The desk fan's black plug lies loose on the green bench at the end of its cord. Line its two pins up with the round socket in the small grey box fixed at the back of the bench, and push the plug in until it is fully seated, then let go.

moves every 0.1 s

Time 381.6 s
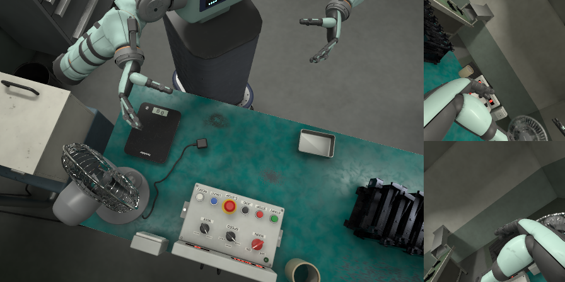C574 R470646311577513438437507423080t513490603i518589604m503590605e398689360 L565664365408489463467471590081t513510603i518411604m503411605e624713449

R500498502 L500499501
R503503499502498504500t500505501i500495501m500495500
R508511494505495510500
R514520491508492515500t500501500i500498501m501500500
R519527491511489520500t500512503i500492502m500495501
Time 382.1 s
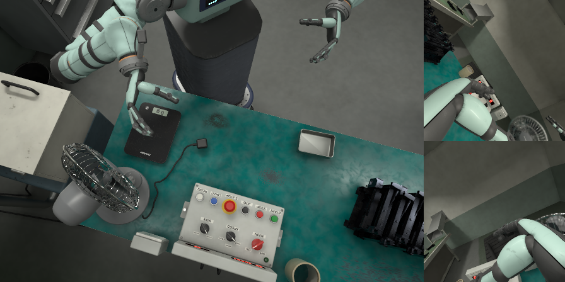C574 R475653308579532447443504418080t513493604i518585605m504587605e398687360 L565664365408489463467470590081t513510603i518411604m503411605e624713449

R521531493511488523500t500501500i500499500m500499500
R522534495510487524500e504477493 L500498502
R522537498510486525500t500496499i500504499e506477491
R522539501509486525500e508474490
R521541504508487525500e514481485
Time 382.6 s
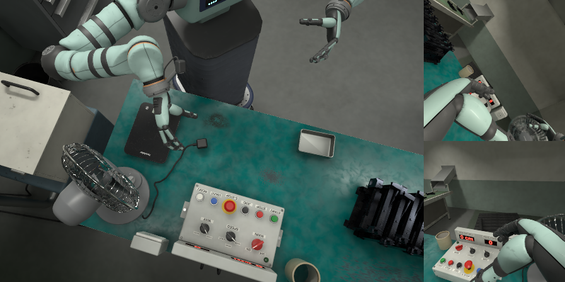C574 R487676307563574475465499406077t513495605i518585605m504585605e399674356 L565664365408489463467470590081t513510603i518411604m503411605e624713449

R520543506507487526500e519496479
R519545509506486526500e526507476
R519547511505486526500e530516475
R518549512504487526500e533521476
R516551513503488527500e535523478
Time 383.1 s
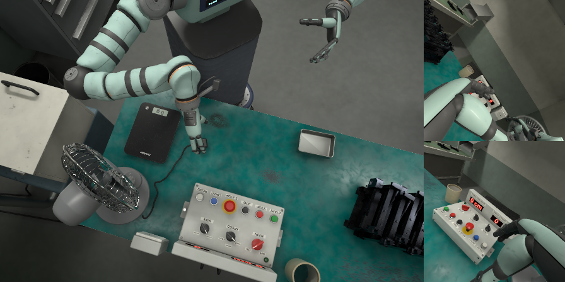C574 R496704312522597495491497400078t513494605i518585605m504585605e414678343 L565664365408489463467470590081t513510603i518411604m503411605e624713449

R514551514502489527500e536523481
R512553515501490527500e537524484
R509555515501491527500e538525488
R506555514500492528500e538525492
R503552512499494526500e537517493
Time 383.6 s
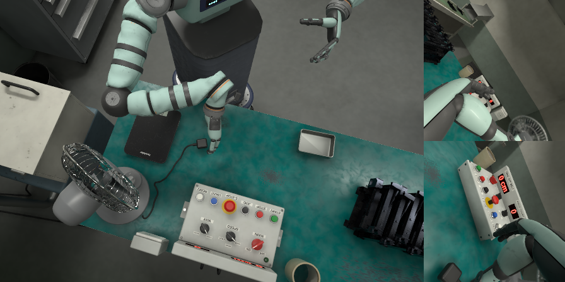C574 R500732318475597497508499400078t513494605i518585605m504585605e434691335 L565664365408489463467470590081t513510603i518411604m503411605e624713449

R500547510499495523500e536504492
R498537507499497519500e531498492
R497525504499498514500e524497495
R497514503500499508500e515498498
R498504502e505499500
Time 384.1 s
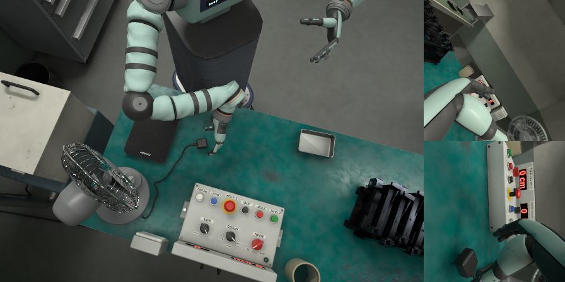C574 R498750321445583493514500401078t513494605i518585605m504585605e449691332 L565664365408489463467470590081t513510603i518411604m503411605e624713449

R499500502
hold
hold
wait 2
R499497502
hold
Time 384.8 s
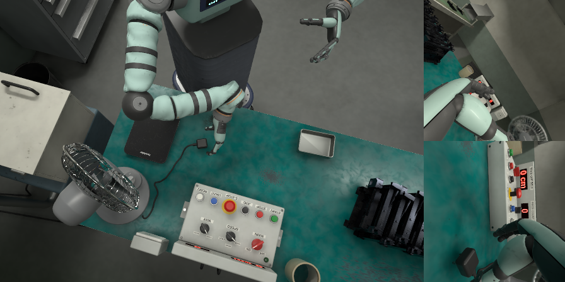C574 R498750321446584493514501401078t513494605i518585605m504585605e449690332 L565664365408489463467470590081t513510603i518411604m503411605e624713450

hold
R499499501
R498502500t500505500i500494500m500494500
R496505500t500511500i500489500m500488500
R495508501500501500500t500511500i500489500m500488500
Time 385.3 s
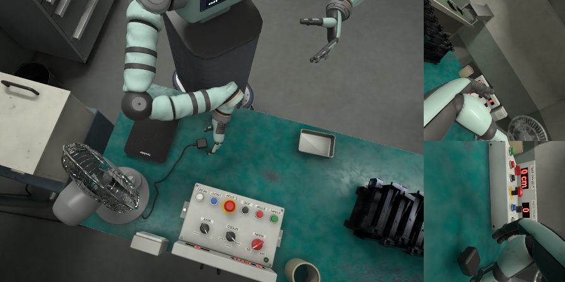C574 R497752321445584493514501401063t513501605i518577606m504577605e448691332 L565664365408489463467470590081t513510603i518411604m503411605e624713450

R494510501500501501500t500504500i500499500m500499500
R493511501499501501500t501524498i500485499m500492499
R493511501t500502500i500498500m500498500
R493511500500501500500t501519498i500488499m500491499
R493511500500501501500t500493500i500503500m500500501
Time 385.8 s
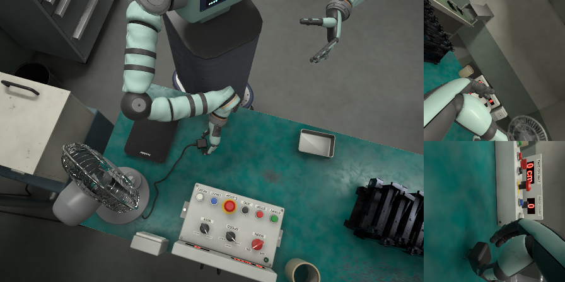C574 R494759321444583494511501401039t513516605i518566605m504569605e446696334 L565664365408489463467470590081t513510603i518411604m503411605e624713450

R495509501t500492499i500504499m500502500
R496506501i500506500
R497503501t500494500
R498500501500501500500
hold
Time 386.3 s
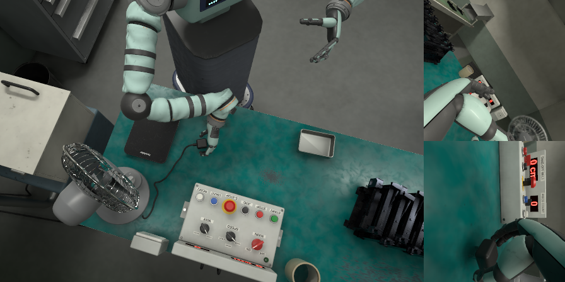C574 R492762321444582495510501401053t513507605i518572605m504572605e446698335 L565664365408489463467470590081t513510603i518411604m503411605e624713450

hold
R501497501t500503500i500497500m500497500
Rt500505500i500495500m500495500
R501497501
Rt500504500i500495500m500495500
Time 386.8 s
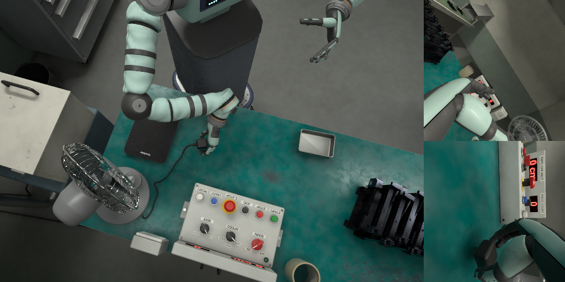C574 R493761321444582495510501401044t513511605i518567605m504568605e446697335 L565664365408489463467470590081t513510603i518411604m503411605e624713450

Rt500504500i500495500m500495500
R499499501t500504500i500495500m500495500
Rt500504500i500495500m500495500
Rt500504500i500495500m500495500
Rt500504500i500495500m500495500
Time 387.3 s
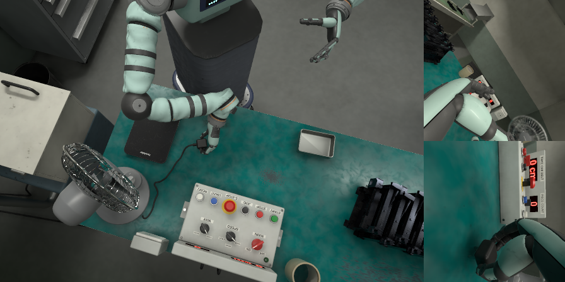C574 R493762321444582495510501401034t513515605i518561606m504561605e446697335 L565664365408489463467470590081t513510603i518411604m503411605e624713450

Rt500499500i500499500m500495500
Rt500510498i500494498m500498499
Rt501523494i500487496m500495498
Rt503534488i499480493m500491496
hold
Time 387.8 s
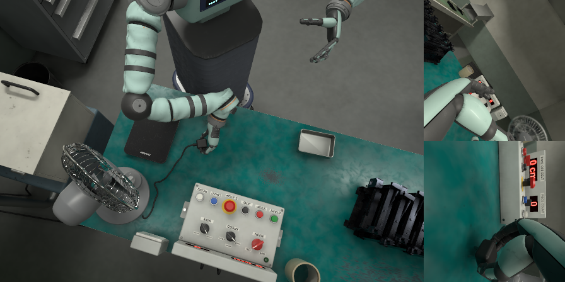C574 R492762321444582495510501401030t513517604i518559605m504560605e446697335 L565664365408489463467470590081t513510603i518411604m503411605e624713450

Rt503532489i499479493m500488496
hold
hold
R498492498496502497500
R496486495491505493500
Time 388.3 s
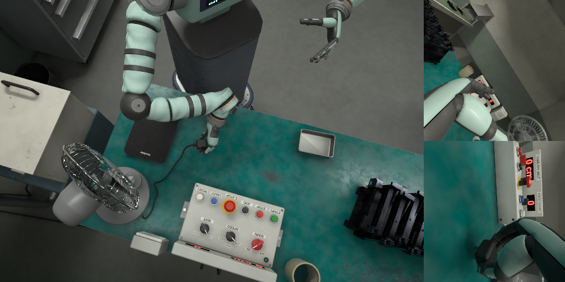C574 R492760321445583493509498400030t513517604i518559605m503560605e446697335 L565664365408489463467470590081t513510603i518411604m503411605e624713450

R494481492487508489500
R492477490485510486500
R491476488484512485500
R492478487485513484500e485499503
R494480486485512484500e476534518
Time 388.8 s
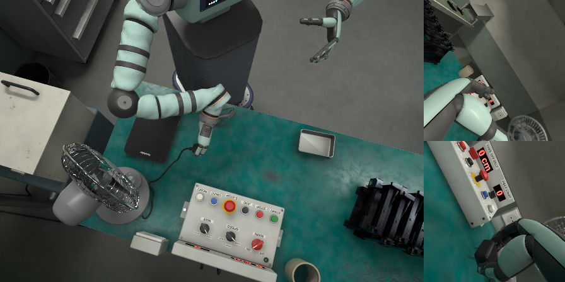C574 R489748313468592476482470406030t513517604i518559605m503559605e438692335 L565664365408489463467470590081t513510603i518411604m503411605e624713450

R491483484485513485500e473555531
R485485481486515485500e480545529
R484486481486515485500e487529522
R486489479486515485500e492521516
R486491477486515485500e496517514
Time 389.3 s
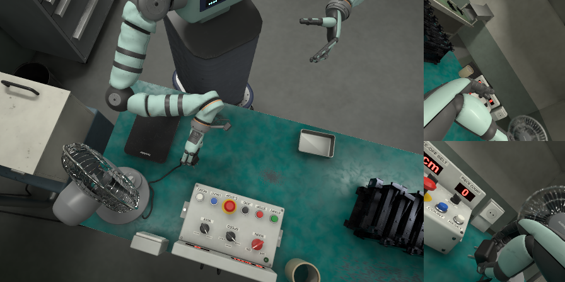C574 R483741301487590460447459426030t513517604i518559605m503559605e428713348 L565664365408489463467470590081t513510603i518411604m503411605e624713449

R485493476487516485500e498516512
R484494476487516485500e502515511
R483496475488516486500e505515510
R482498474488517486500e509515509
R482500473488517486500e513516508
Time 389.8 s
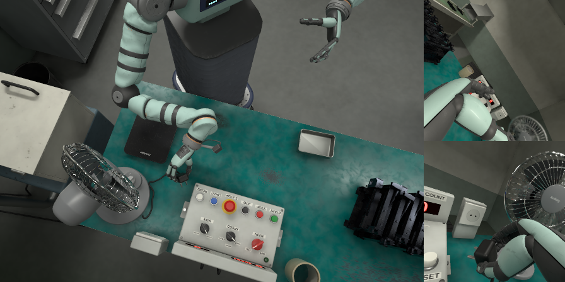C574 R474739286495582443416466457030t514517604i518559605m503559605e429722354 L565664365408489463467470590081t513510603i518411604m503411605e624713449

R482500472488518487500e518516507
R483501472488518487500e524516506
R483502473488518488500e528514505
R484502474488519488500e533512503
R485502474488520488500e540509500
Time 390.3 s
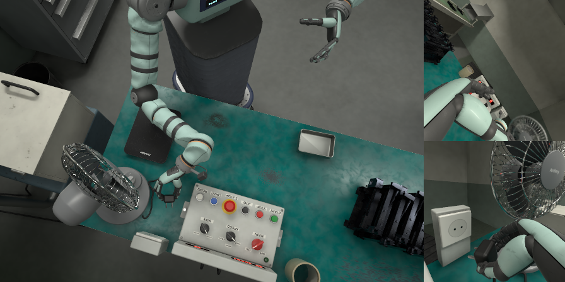C574 R464741270491570429401484497030t514517604i518559605m503559605e443730357 L565664365408489463467470590081t513510603i518411604m503411605e624713449

R486503476489520489500e545505499
R487502478489519490500e549499497
R491501483491516492500e547495497
R495501489493512494500t501532488e540492496
R498500495495507497500e524494497
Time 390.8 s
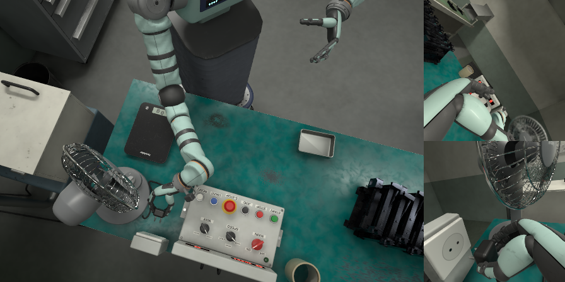C574 R458743260479560423404501528030t514517604i518559605m503559605e466729356 L565664365408489463467470590081t513510603i518411604m503411605e624713449

hold
hold
hold
hold
hold
R499498497499500501500
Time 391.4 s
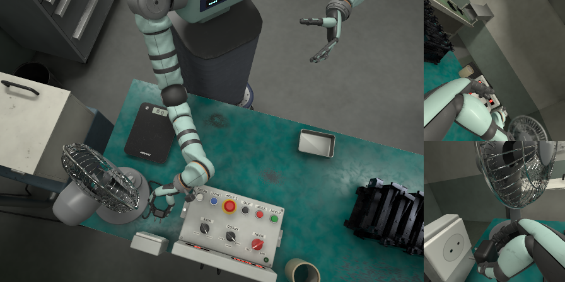C574 R458743260478560423404501528030t513517604i518559605m503559605e468729356 L565664365408489463467470590081t513510603i518411604m503411605e624713450

R498499494
R496499492498500501500e505494494
R495499490497500502500e507493494
R495499489496500503500e507492493
R495499490496500502500e507491493
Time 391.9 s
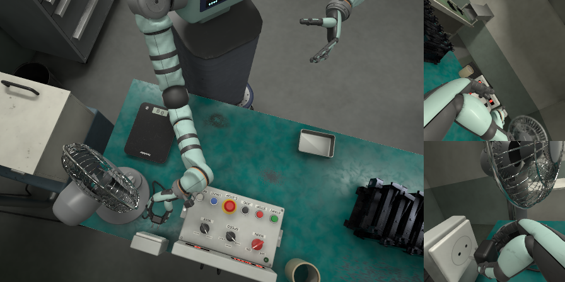C574 R457743255476556421404500529030t513517604i518559605m503559605e470726353 L565664365408489463467470590081t513510603i518411604m503411605e624713449

R496499492497500501500e506492494
R497499494498500501500e505493495
R498498497499500501500e503496496
Re501498498
hold
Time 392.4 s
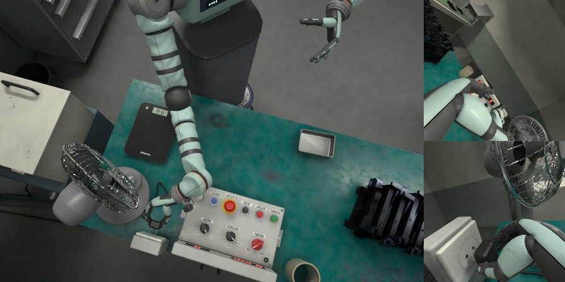C574 R455743251475553419404499529030t513517604i518559605m503559605e473724352 L565664365408489463467470590081t513510603i518411604m503411605e624713449

hold
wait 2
R499498501499499501500
hold
R498498499t501532488
R497498497500500499500
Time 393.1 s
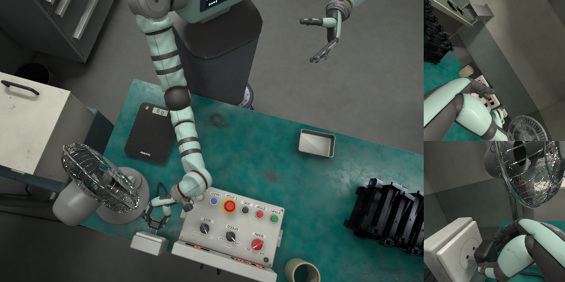C574 R455743251475552418404498528030t513517604i518559605m503559605e472724352 L565664365408489463467470590081t513510603i518411604m503411605e624713449

R498498496499500497500
R498498496
hold
hold
hold
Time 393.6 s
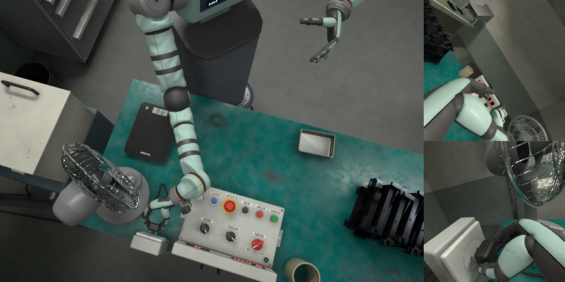C574 R454743249477552418404501528030t512517604i518559605m503559605e472722350 L565664365408489463467470590081t513510603i518411604m503411605e624713449

R498498498t503537485i499476491m501487495
R498499495t505543479i499471488m501485494
R497499494t506544478i500471487m501484494e505489493
R496499492e506489493
R497499492i500471487e504489492
